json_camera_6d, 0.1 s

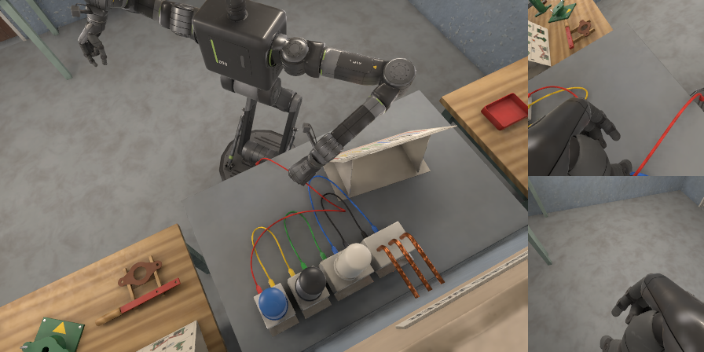R -602 -416 1198, 21 83 51, -93 1 36, 16, tips 15 25 124, 15 69 126, 7 44 74, -10 40 66, -22 39 60. L 136 -12 1212, 17 16 97, 84 -53 -6, 16, tips 15 -25 124, 15 -68 125, 6 -44 74, -10 -40 67, -21 -39 60. Base. Camera 2089, -6 -41 -91
{"right": {"position": [-0.602, -0.416, 1.198], "rotation": [-0.293, 0.554, -0.780, -0.933, 0.012, 0.359], "gripper": 0.016, "thumb": [0.015, 0.025, 0.124], "index": [0.015, 0.069, 0.126], "middle": [0.007, 0.044, 0.074], "ring": [-0.010, 0.040, 0.066], "little": [-0.022, 0.039, 0.060]}, "left": {"position": [0.136, -0.012, 1.212], "rotation": [-0.509, -0.830, 0.227, 0.844, -0.533, -0.056], "gripper": 0.016, "thumb": [0.015, -0.025, 0.124], "index": [0.015, -0.068, 0.125], "middle": [0.006, -0.044, 0.074], "ring": [-0.010, -0.040, 0.067], "little": [-0.021, -0.039, 0.060]}, "base": [0.000, 0.000, 0.000]}

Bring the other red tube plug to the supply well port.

{"right": {"position": [-0.602, -0.416, 1.198], "rotation": [-0.293, 0.553, -0.780, -0.933, 0.013, 0.359], "gripper": 0.017, "thumb": [0.015, 0.025, 0.125], "index": [0.015, 0.069, 0.126], "middle": [0.007, 0.044, 0.075], "ring": [-0.010, 0.040, 0.066], "little": [-0.021, 0.039, 0.060]}, "left": {"position": [0.111, -0.024, 1.237], "rotation": [-0.607, -0.776, 0.172, 0.779, -0.624, -0.062], "gripper": 0.016, "thumb": [0.015, -0.025, 0.124], "index": [0.015, -0.069, 0.126], "middle": [0.006, -0.044, 0.074], "ring": [-0.010, -0.040, 0.066], "little": [-0.021, -0.039, 0.060]}, "base": [0.000, 0.000, 0.000]}
